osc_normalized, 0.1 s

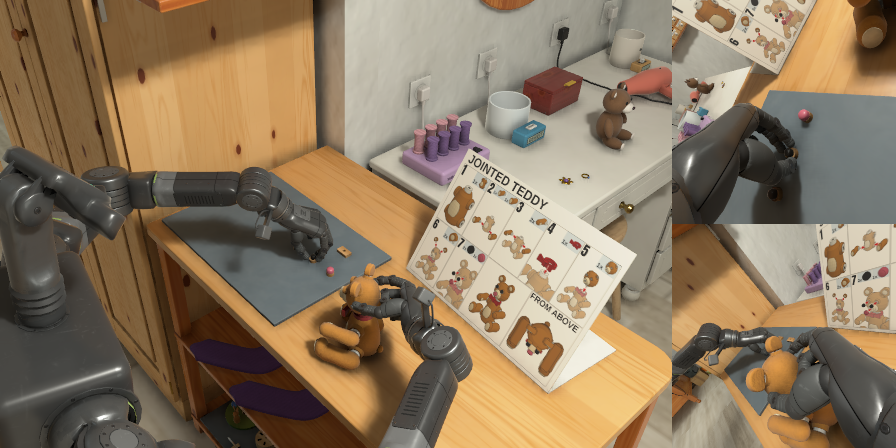R 542 22 149, -52 81 -27, 84 54 -1, 34, tips 14 19 124, 14 90 124, 6 45 63, -10 43 56, -22 41 51. L 584 303 28, 11 10 -99, -88 48 -6, 12, tips 15 -33 124, 23 -59 126, 6 -59 126, -10 -40 66, -22 -40 59. Base. Camera 27 -764 1028, 40 69 -61, 86 -51 -1

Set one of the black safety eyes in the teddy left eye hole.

[0.000, 0.000, 0.000, 0.000, 0.000, 0.000, 0.61, 0.000, 0.000, 0.000, 0.000, 0.000, 0.000, 0.000, 0.000, 0.000, 0.000, 0.000, 0.000, 0.000, 0.000, 0.000, 0.000, 0.000, 0.000, 0.000, 0.000, 0.000, 0.91, 0.000, 0.000, 0.000, 0.000, 0.000, 0.000, 0.000, 0.000, 0.000, 0.000, 0.000, 0.000, 0.000, 0.000, 0.000, 0.000, 0.000, 0.000]
